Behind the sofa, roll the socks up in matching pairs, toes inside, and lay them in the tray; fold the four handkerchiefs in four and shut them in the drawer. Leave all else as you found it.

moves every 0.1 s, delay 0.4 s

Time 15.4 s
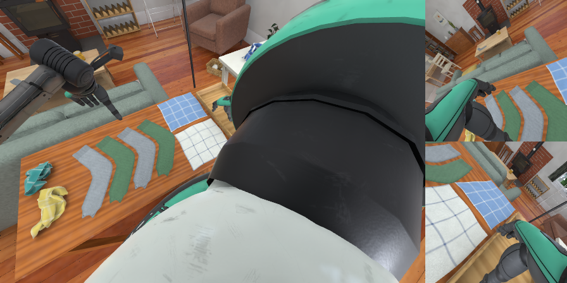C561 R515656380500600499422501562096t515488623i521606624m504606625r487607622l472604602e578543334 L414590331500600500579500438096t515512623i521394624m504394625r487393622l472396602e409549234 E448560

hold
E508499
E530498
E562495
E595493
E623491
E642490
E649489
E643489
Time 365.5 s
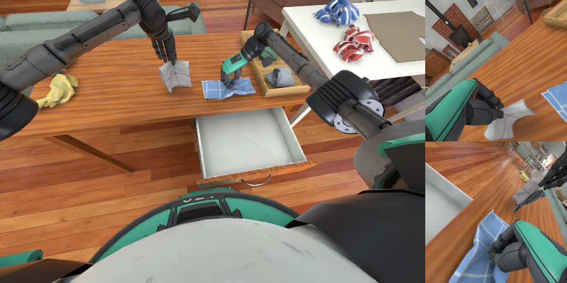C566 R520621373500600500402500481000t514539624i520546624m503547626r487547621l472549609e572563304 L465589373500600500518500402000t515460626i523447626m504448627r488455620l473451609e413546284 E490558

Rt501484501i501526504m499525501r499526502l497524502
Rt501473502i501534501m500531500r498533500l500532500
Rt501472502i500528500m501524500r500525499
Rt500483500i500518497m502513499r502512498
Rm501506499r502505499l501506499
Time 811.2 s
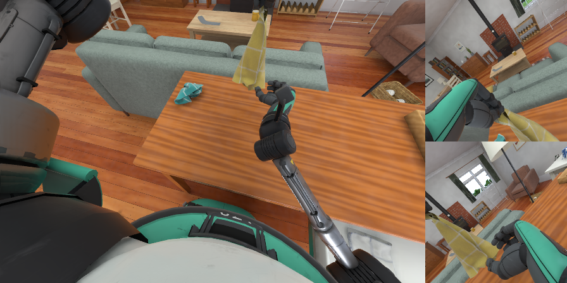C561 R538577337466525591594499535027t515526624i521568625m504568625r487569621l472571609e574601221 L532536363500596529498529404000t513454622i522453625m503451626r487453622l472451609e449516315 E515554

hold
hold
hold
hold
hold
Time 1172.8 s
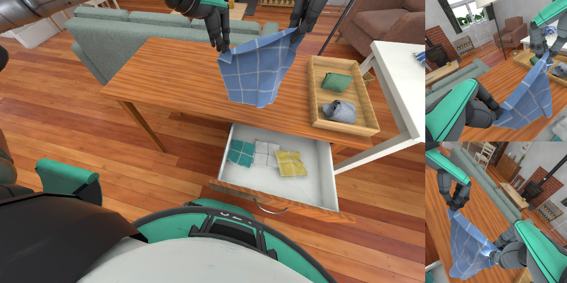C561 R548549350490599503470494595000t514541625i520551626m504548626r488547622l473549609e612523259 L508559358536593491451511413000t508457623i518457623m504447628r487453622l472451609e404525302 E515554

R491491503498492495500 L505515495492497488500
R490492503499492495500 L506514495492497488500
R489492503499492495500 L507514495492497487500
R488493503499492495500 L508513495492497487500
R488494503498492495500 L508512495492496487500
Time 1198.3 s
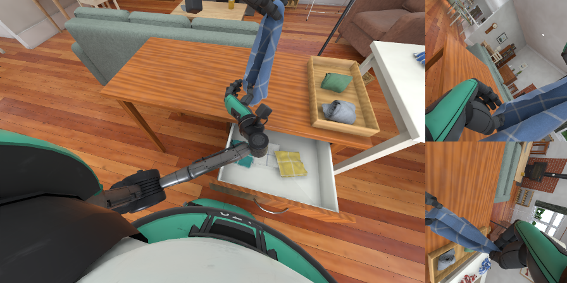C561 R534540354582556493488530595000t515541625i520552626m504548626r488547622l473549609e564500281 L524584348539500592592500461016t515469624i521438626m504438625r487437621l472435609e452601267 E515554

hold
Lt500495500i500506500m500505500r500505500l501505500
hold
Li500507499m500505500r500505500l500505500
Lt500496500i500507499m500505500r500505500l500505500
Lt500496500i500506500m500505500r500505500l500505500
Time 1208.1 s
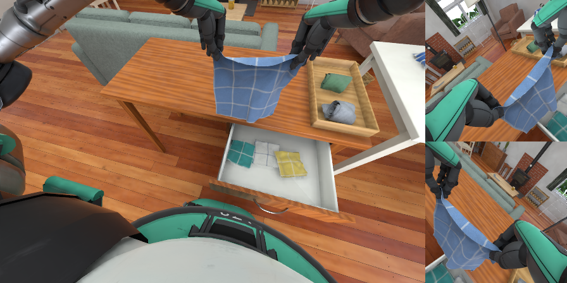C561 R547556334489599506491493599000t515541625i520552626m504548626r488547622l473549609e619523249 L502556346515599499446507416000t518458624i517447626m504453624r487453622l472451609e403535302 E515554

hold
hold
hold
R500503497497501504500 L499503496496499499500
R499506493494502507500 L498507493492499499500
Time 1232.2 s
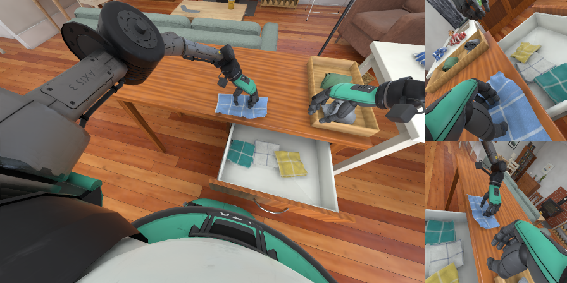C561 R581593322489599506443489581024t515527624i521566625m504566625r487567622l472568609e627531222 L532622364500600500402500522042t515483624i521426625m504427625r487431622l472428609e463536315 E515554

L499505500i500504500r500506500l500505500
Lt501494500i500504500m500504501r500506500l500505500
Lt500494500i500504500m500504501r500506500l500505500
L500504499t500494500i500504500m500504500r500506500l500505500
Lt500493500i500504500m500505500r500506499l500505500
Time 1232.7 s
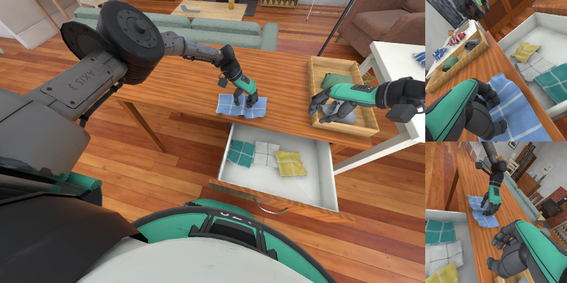C561 R581593322489599506443489581024t515527624i521566625m504566625r487567622l472568609e627531222 L532622364500600500402500522034t514480624i521431625m504432625r487440622l472436609e463536315 E515554

L500505499t500493500i500504500m500505500r500506499l500505500
Lt500492500i500504500m500505500l500505500
Lt500492499i500504500m500505500l500505500
L500505499t501496499i500504500m500505500l501505500
L500504499i500505500m500505500
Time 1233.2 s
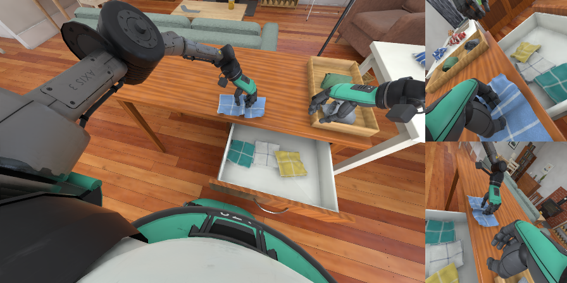C561 R581593322489599506443489581024t515527624i521566625m504566625r487567622l472568609e627531222 L532622364500600500402500522023t515475625i521436625m504438625r487449622l472443609e463536315 E515554

Li500505500m500505500
L499504499i500505500m500505500
Li500505500m500505500
L498505500i500505500m500505500
Li500505499
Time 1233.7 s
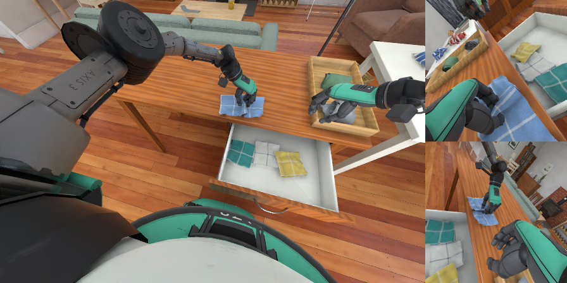C561 R581593322489599506443489581024t515527624i521566625m504566625r487567622l472568609e627531222 L532622364500600500402500522009t515469624i521442625m504446625r487453621l473451609e463536315 E515554

Li500505499
Lt500488497i500505498m500502498
Lt501478493i499509496m500504497
Lt503471489i499513494m501507496
hold
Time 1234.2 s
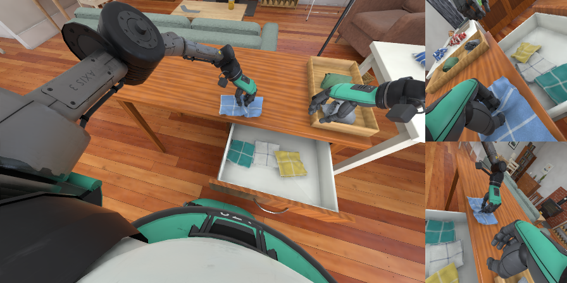C561 R581593322489599506443489581024t515527624i521566625m504566625r487567622l472568609e627531223 L532622364500600500402500522004t516469624i521449626m504452625r487453621l473451609e463536315 E515554

hold
Lt502473489
Lm499508496
hold
hold
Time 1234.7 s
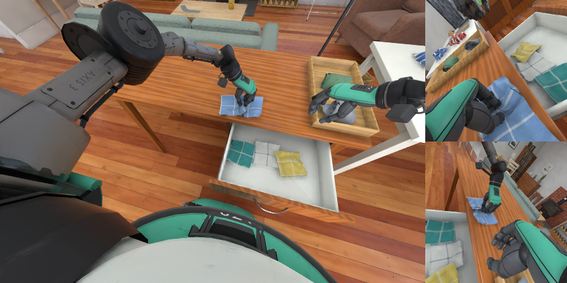C561 R581593322489599506443489581024t515527624i521566625m504566625r487567622l472568609e628531222 L532622365500600500402500522000t516466624i522451625m506452625r487453621l473451609e463536315 E515554

Lm500509496
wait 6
L500504498
hold
hold
L499505499
hold
hold
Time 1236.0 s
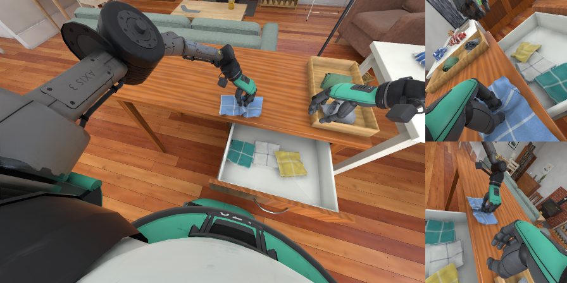C561 R581593322489599506443489581024t515527624i521566625m504566625r487567622l472568609e627531223 L532622365500600501402500522000t517466624i523451625m506452625r487453621l473451609e463536315 E515554

L500498499t501474490m498508496
L500496498t501476491i496512495m498507497
L499493499
L499491498t501477492e493496502
L500489499e492497502
L500490498t502478492
L499493500
L500497500
hold
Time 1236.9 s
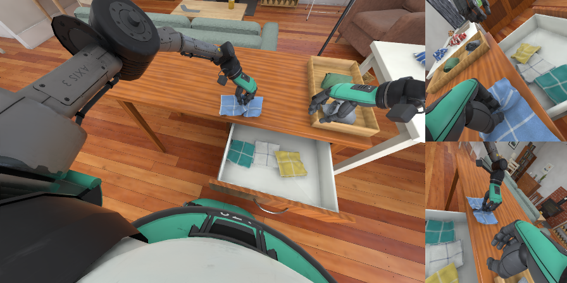C561 R581593322489599506443489581024t515527624i521566625m504566625r487567622l472568609e627531222 L531620364500600500402500522000t515465624i517450625m503453626r487453621l473451609e461533316 E515554

hold
hold
R504499492500499499500 L500492500
R510498484499498498500 L500485500t502479492e493496502
R513497481499498498500 L500482500e491497502
R512497481499498499500 L499484499e492497502
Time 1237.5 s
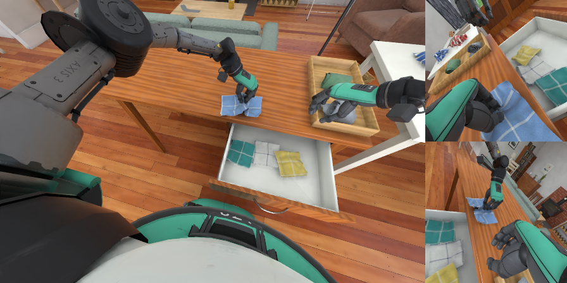C561 R581593322489599506443489581024t515527624i521566625m504566625r487567622l472568609e627531222 L531617364500600500402500522000t515465624i517450625m503453626r487453621l473451609e459532316 E515554

R512498482499497499500 L500484500
R513498482499497498500 L500484500499501500500
R512498482499497498500 L500485500
R512498482499498499500 L500486500500500500500
R512497482498498499500 L500486499
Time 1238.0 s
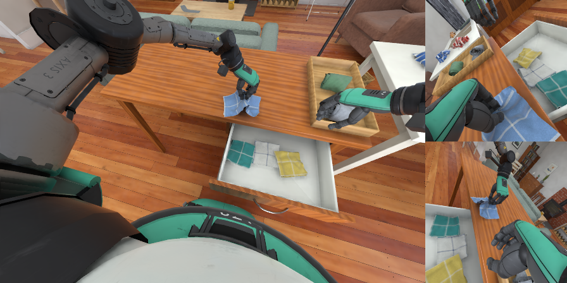C561 R585592316491600505441491580024t515527624i521566625m504566625r487567622l472568609e628531215 L531612364500600500402500522000t515465624i517450625m503453626r487453621l473451609e456530316 E515554

R512497482498497498500 L499486499
R512498482499497498500 L499488499
R512498482499497498500 L499488499
R513498481 L500488498
R513497482499498499500 L500488498
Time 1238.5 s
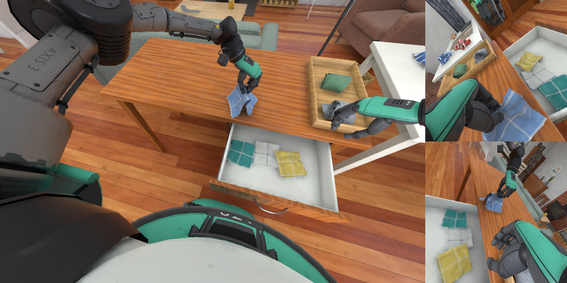C561 R592591307494600503437494577024t515527624i521566625m504566625r487567622l472568609e627532205 L531604364500600500403500523000t515465624i517450625m503453626r487453621l473451609e455525316 E515554

R512498482498497498500 L499489498
R512498482498497498500 L499490497
R512498482499497498500 L499489497500501500500
R512497482499497498500 L499489496
R512497481 L499490495
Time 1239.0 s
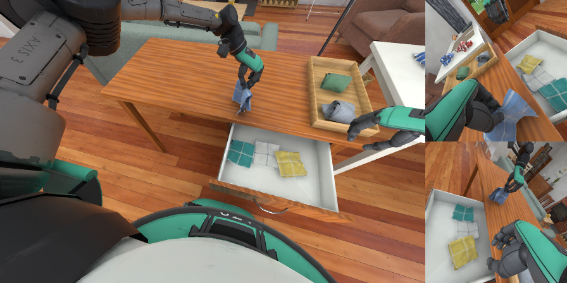C561 R599590296497600501433497574024t515527624i521566625m504566625r487567622l472568609e625533196 L531596363500600500403500522000t515465624i517450625m503453626r487453621l473451609e453521316 E515554

R513498481499498499500e495504486 L499490495
R512498482499497498500e495506487 L499490494499501500500
R511498484499497498500 L499491495
R507499490 L500494497
R503499496
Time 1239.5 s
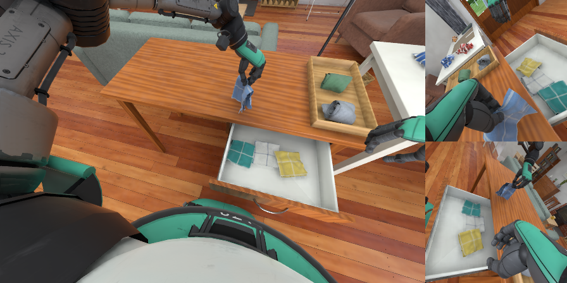C561 R606589286500600499429501571024t515527624i521566625m504566625r487567622l472568609e622533188 L531591361500600500403500523000t515465624i517450625m503453626r487453621l473451609e451517316 E515554

R500500499499500500500
R500500500
hold
hold
hold
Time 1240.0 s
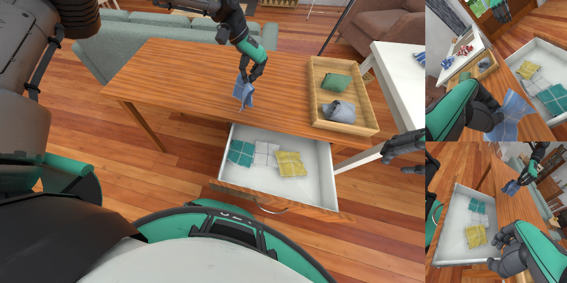C561 R611588280503600498427503568024t515527624i521566625m504566625r487567622l472568609e620535183 L531587359500600499403500524000t515465624i517450625m503453626r487453621l473451609e449515315 E515554

hold
hold
hold
L500500500501500500500
hold
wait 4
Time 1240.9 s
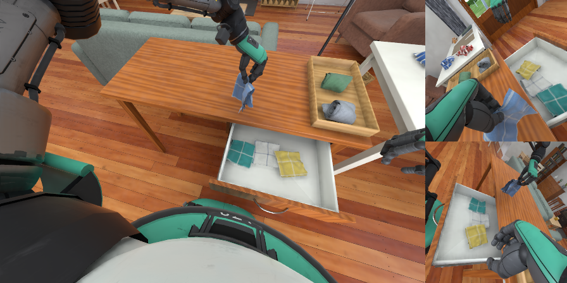C561 R611588279503600498427504568024t515527624i521566625m504566625r487567622l472568609e620535183 L531588359500600499403500524000t515465624i517450625m503453626r487453621l473451609e449515315 E515554

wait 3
L501500485500502500500
L503500470500504500500
L504500464500505500500
L504501465500505500500
L504501465500505500500
L504502466500505500500
L503502466500506500500
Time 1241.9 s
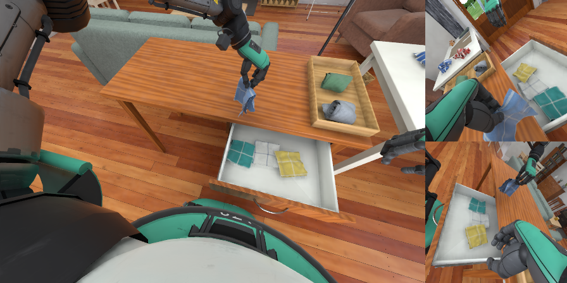C561 R611588279503600497427504568024t515527624i521566625m504566625r487567622l472568609e620535183 L531588353500600500404500527000t515465624i517450625m503453626r487453621l473451609e447512314 E515554

L504503466500506500500
L504505465500505500500
L505507465500505500500
L505509466500505500500
L505512466500505501500
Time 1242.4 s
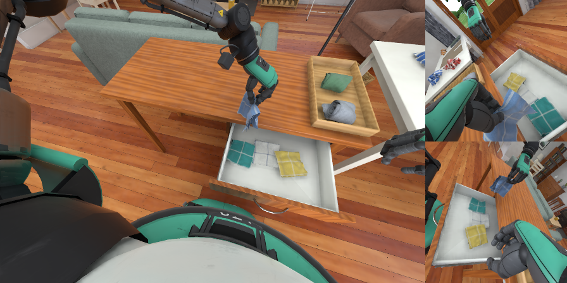C561 R611588279503600497427504568024t515527624i521566625m504566625r487567622l472568609e620535183 L534589335500600501407500536000t515465624i517450625m503453626r487453621l473451609e444507313 E515554

L504514467500505501500
L503515469500505500500
L502517472500505500500
L502519474500505501500
L502523476500504501500
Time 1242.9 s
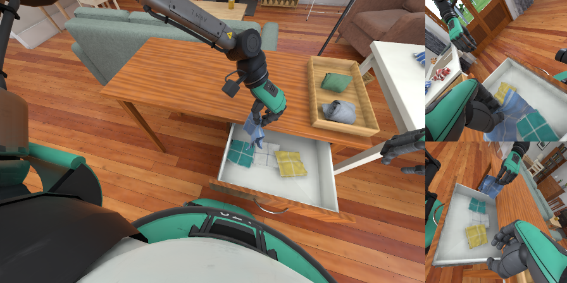C561 R611588279503600498427504568024t515527624i521566625m504566625r487567622l472568609e620535183 L537594315499600501411498546000t515465624i517450625m503453626r487453621l473451609e446504312 E515554

L502527477500504501500
L501530480500504500500e512519506
L500531483500504500500e507526507
L499531488500503500500e504529507
L499532493e503530506
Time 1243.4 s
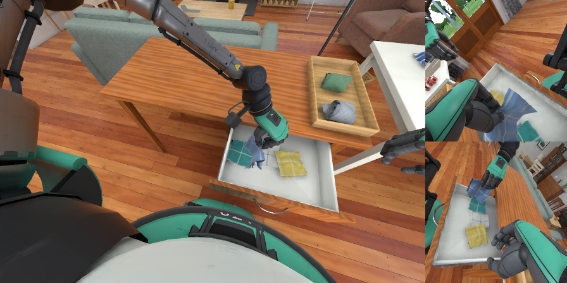C561 R611588279503600498427504568024t515527624i521566625m504566625r487567622l472568609e620535183 L538603302498600502415497552000t515465624i517450625m503453626r487453621l473451609e452505312 E515554

L499533496e501532505
L499532496e499534504
L500519499e498521502
L500507500e498507501
hold
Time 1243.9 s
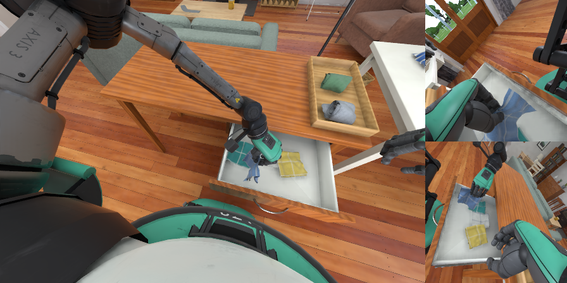C561 R611588279503600498427504568024t515527624i521566625m504566625r487567622l472568609e620535183 L538622294497600502418497557000t515465624i517450625m503453626r487453621l473451609e457518315 E515554

hold
L500499500501500500500
hold
hold
hold
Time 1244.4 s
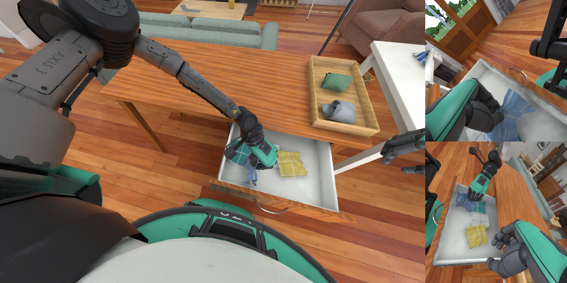C561 R611588279503600498427504568024t515527624i521566625m504566625r487567622l472568609e620535183 L538629293497600502418497557000t515465624i517450625m503453626r487453621l473451609e456528316 E515554

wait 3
L504501498
L508502497e503508500
L510503497
L509504497
L510504497e509508498
L509505497501501501500e508510498
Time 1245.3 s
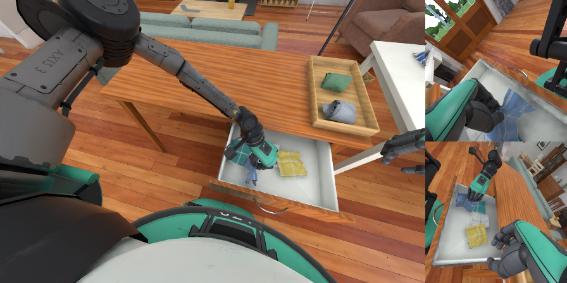C561 R611588279503600498427504568024t515527624i521566625m504566625r487567622l472568609e620535183 L539629293497600503418496557000t515465624i517450625m503453626r487453621l473451609e457527316 E515554

L508506498e508510498
L508506497501500501500e507509499
L509505498
L509505497501500501500
L510504497e510506497
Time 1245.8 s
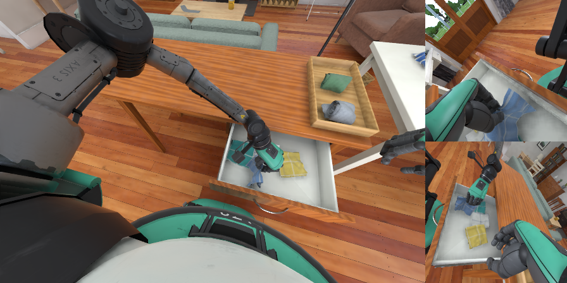C561 R611588280503600498427504568024t515527624i521566625m504566625r487567622l472568609e620535183 L544632292496600503418495557000t515465624i517450625m503453626r487453621l473451609e461532316 E515554

L510504497501500501500e508509497
L509504497501500501500e508509497
L509504497501500501500e509507497
L509505497501499501500e509507496
L510504497501498501500e509507496
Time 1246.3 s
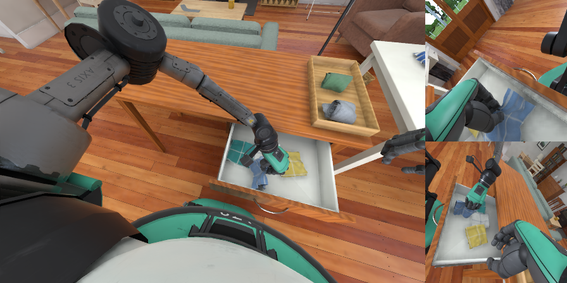C561 R611588279503600498427504568024t515527624i521566625m504566625r487567622l472568609e620535183 L548634290495600504418493557000t515465624i517450625m503453626r487453621l473451609e466536314 E515554

L510504498501498501500
L509505497501499501500
L509505498501499501500
L509505497501499501500e508507496
hold
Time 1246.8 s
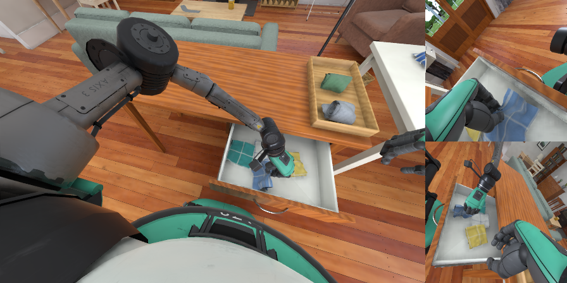C561 R611588280503600498427504568024t515527624i521566625m504566625r487567622l472568609e620535183 L554637289492600506418490556000t515465624i517450625m503453626r487453621l473451609e470540313 E515554

hold
hold
hold
hold
hold
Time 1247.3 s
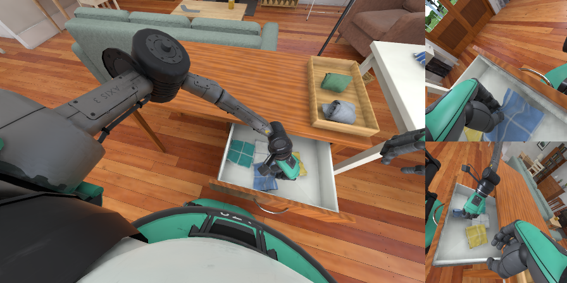C561 R611588279503600498427504568024t515527624i521566625m504566625r487567622l472568609e620535183 L558639288490599507417488554000t515465624i517450625m503453626r487453621l473451609e474543311 E515554

L504498499501498501500
L508496498501497503500e509499496
L510495498501496503500e509501496
L509495497502497503500e509501496
L510496497502497503500e510500495
L510496497502497503500e511501494
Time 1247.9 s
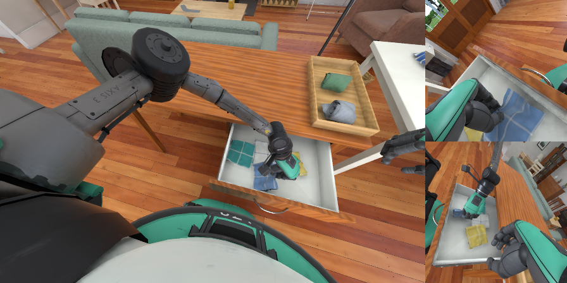C561 R611588279503600498427504568024t515527624i521566625m504566625r487567622l472568609e620535183 L558639288490599507416487554000t515465624i517450625m503453626r487453621l473451609e475542310 E515554

L510497497502497504500e511502494
L510497497502497504500e512503493
L510498497502498504500e512504493
L510498498503498503500e510504493
L506500498e507503495
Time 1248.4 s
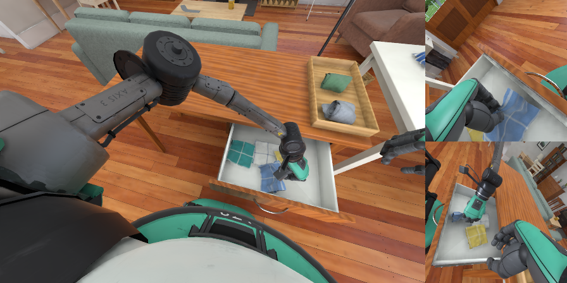C561 R611588280503600498427504568024t515527624i521566625m504566625r487567622l472568609e620535183 L563637287483598509414481548000t515465624i517450625m503453626r487453621l473451609e480543308 E515554

hold
hold
hold
hold
L500499500
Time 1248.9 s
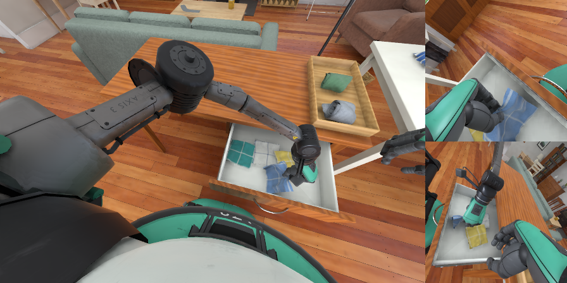C561 R611588279503600498427504568024t515527624i521566625m504566625r487567622l472568609e620535183 L568636286477597512414474543000t515465624i517450625m503453626r487453621l473451609e486545305 E515554

hold
hold
hold
L496491501499501497500e487501508
L492482501498503493500e474502514
L488480502498504491500e467504516
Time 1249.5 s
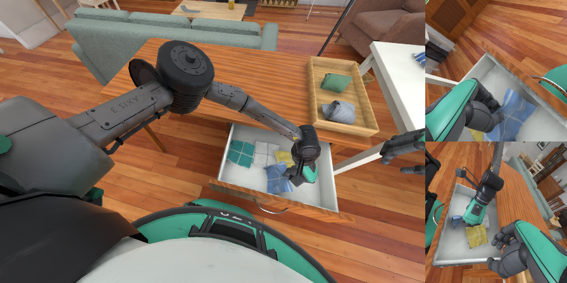C561 R611588280503600498427504568024t515527624i521566625m504566625r487567622l472568609e620535183 L568636286477597512414474543000t515465624i517450625m503453626r487453621l473451609e486545305 E515554

L485483503498505491500e465506514
L481487504499505493500e466504512
L478489505500505494500e467498511
L475493505500504494500e468496509
L474496505500504495500
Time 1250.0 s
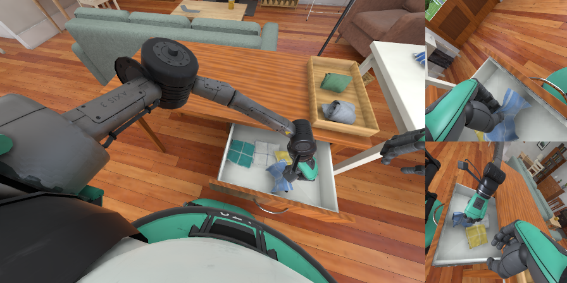C561 R611588279503600498427504568024t515527624i521566625m504566625r487567622l472568609e620535183 L566631286484598511413480546000t515465624i517450625m503453626r487453621l473451609e477545309 E515554

L474498505501504497500
L474500505501504498500
L475500505501504498500
L476501505501504498500
L478505505
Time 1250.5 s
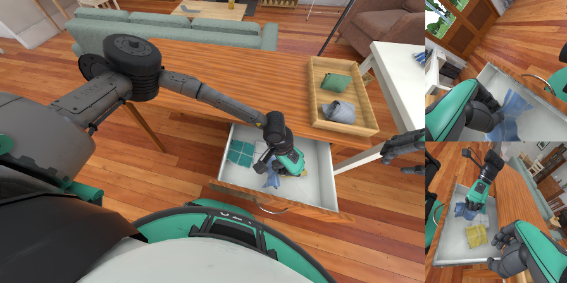C561 R611588280503600498427504568024t515527624i521566625m504566625r487567622l472568609e620535183 L554626289499599512416493554000t515465624i517450625m503453626r487453621l473451609e459545315 E515554

L482508504500501500500
L489506502500501500500
hold
hold
hold
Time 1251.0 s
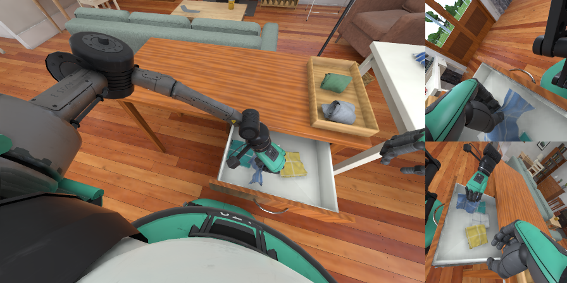C561 R611588280503600498427504568024t515527624i521566625m504566625r487567622l472568609e620535183 L541626291504599514420495559000t515465624i517450625m503453626r487453621l473451609e446545316 E515554

hold
hold
L500500500
hold
L500500500
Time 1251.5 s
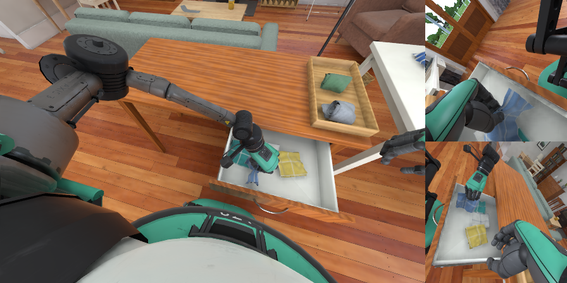C561 R611588280503600498427504568024t515527624i521566625m504566625r487567622l472568609e620535183 L539628292504599514420495560000t515465624i517450625m503453626r487453621l473451609e443545316 E515554

hold
hold
hold
hold
hold
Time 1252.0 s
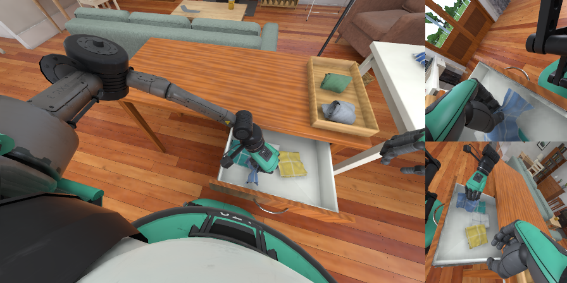C561 R611588280503600498427504568024t515527624i521566625m504566625r487567622l472568609e620535183 L539628292504599514420495560000t515465624i517450625m503453626r487453621l473451609e444545316 E515554

hold
hold
hold
hold
hold
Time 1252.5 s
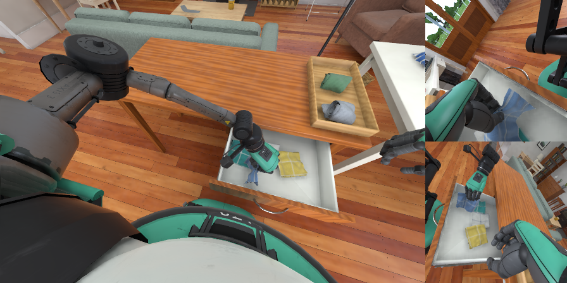C561 R611588280503600498427504568024t515527624i521566625m504566625r487567622l472568609e620535183 L539628292504599514420495560000t515465624i517450625m503453626r487453621l473451609e444545316 E515554

hold
hold
hold
hold
L502504500
